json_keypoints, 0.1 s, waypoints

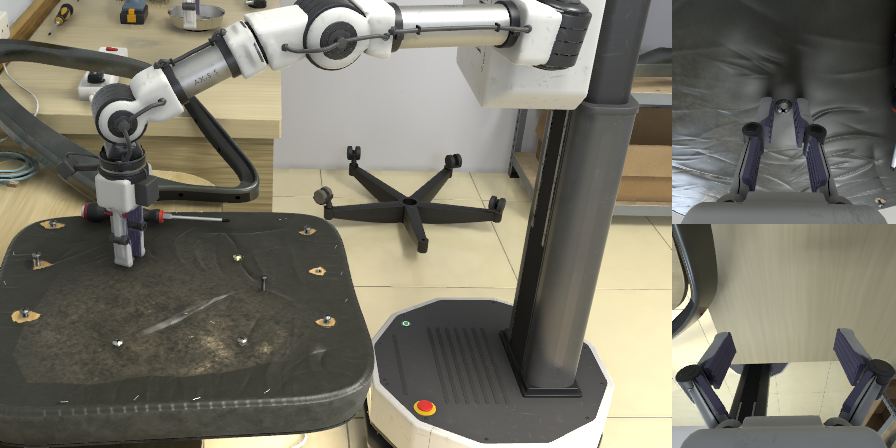R 680 -248 239, 0 0 -100, 0 -100 0, 96. L 719 441 91, 0 0 -100, -41 -91 0, 20. Camera 516 1561 767, -8 -87 -49, -100 6 5
{"right": {"points": [679.9, -247.5, 359.3, 679.7, -189.8, 239.2, 679.6, -305.8, 239.5]}, "left": {"points": [719.2, 440.9, 210.9, 710.9, 422.5, 90.9, 727.2, 459.3, 90.8]}}

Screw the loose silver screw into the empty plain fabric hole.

{"right": {"points": [679.9, -247.5, 359.5, 679.8, -189.7, 239.4, 679.7, -305.7, 239.6]}, "left": {"points": [719.2, 442.0, 211.5, 720.0, 421.6, 91.6, 717.8, 461.9, 91.5]}}
